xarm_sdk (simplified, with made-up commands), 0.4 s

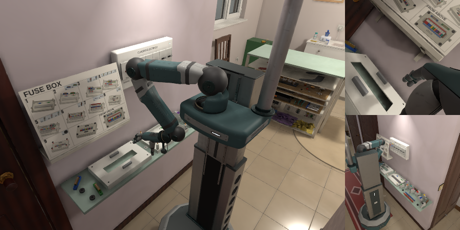R 170 -316 128, 14 -36 -92, 32 -86 39, 96, tips 15 -12 123, 21 106 124, 4 106 125. Base. Camera 707 400 936, -60 -57 -56, -70 71 3
arm.set_servo_cartesian([170.2, -315.5, 127.6, 157.1, -0.2, 20.5])
arm.set_gripper_position(850)
arm.move_thumb(15.0, -12.1, 123.1)
arm.move_index(21.2, 105.7, 124.2)
arm.move_middle(4.1, 106.4, 125.3)
base.move(0.0, 0.0, 0.0)

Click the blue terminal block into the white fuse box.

arm.set_servo_cartesian([181.0, -304.6, 129.0, 156.6, 0.3, 20.3])
arm.move_thumb(15.0, -12.0, 123.1)
arm.move_index(21.2, 105.6, 124.3)
arm.move_middle(4.0, 106.3, 125.3)
base.move(4.6, 0.1, 1.4)
